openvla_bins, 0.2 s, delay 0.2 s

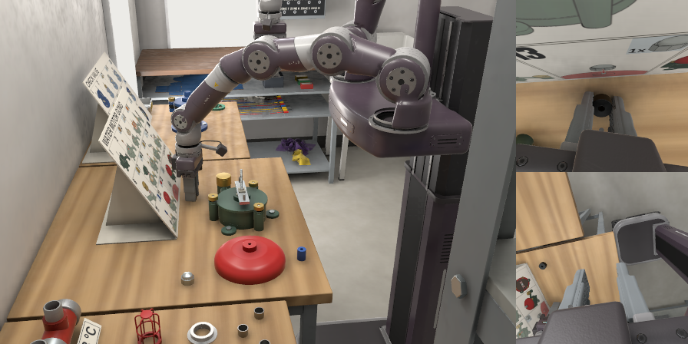R 35 -334 1589, 1 90 44, 100 -4 7, 35. L -182 61 1433, 1 90 43, 15 -43 89, 22. Base. Camera 1545, -1 -90 -43

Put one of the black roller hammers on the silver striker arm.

128 128 128 128 128 128 96 132 107 116 128 153 140 0 128 128 128
